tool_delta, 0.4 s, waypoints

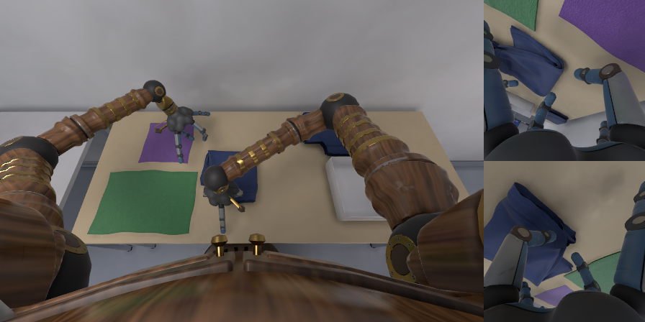R -79 836 264, 0 99 11, -100 0 -2, 52, tips 0 -36 179, 146 0 157, 0 35 178, -145 0 158. L -215 790 542, 42 89 -15, -84 45 30, 60, tips 0 40 179, 146 0 158, 0 -40 179, -146 0 158. Base. Camera 1705, 0 89 47, 100 0 0

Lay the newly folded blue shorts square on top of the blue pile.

R467479457498506485507t500496500i499500500m500504500r499500499 L491497498499508523504t500502500i500500500m500498500r500500500 B500500500
